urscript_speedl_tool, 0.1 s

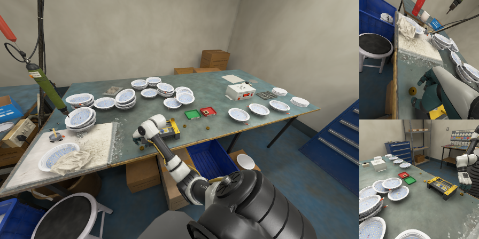R -194 591 438, 0 100 0, -97 0 26, 21, tips 15 22 124, 15 72 126, 7 43 74, -10 40 66, -21 39 59. Base. Head -45 38. Camera 643, 3 66 75, 100 -5 0

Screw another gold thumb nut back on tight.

speedl(in_tool([-0.004, 0.023, 0.044, 0.00, 0.00, 0.00]), a=5)
rq_move(200)
set_thumb([0.000, 0.000, 0.000])
set_index([0.000, 0.000, 0.000])
set_middle([0.000, 0.000, 0.000])
set_ring([0.000, 0.000, 0.000])
set_little([0.000, 0.000, 0.000])
set_base([0.000, 0.000, 0.00])
set_head([0.00, 0.00])
